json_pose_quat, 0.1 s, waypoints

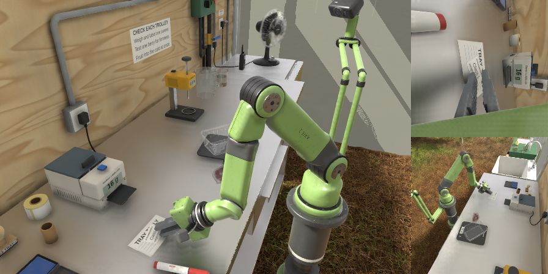R 385 257 20, 82 16 -54, 53 10 84, 12. Camera 36 734 647, 34 -79 -50, -92 -39 -1
{"arm": {"position": [0.385, 0.257, 0.020], "rotation": [0.303, 0.559, 0.678, 0.368], "gripper": 0.012}}

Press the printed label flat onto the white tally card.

{"arm": {"position": [0.379, 0.256, 0.019], "rotation": [0.309, 0.560, 0.675, 0.367]}}
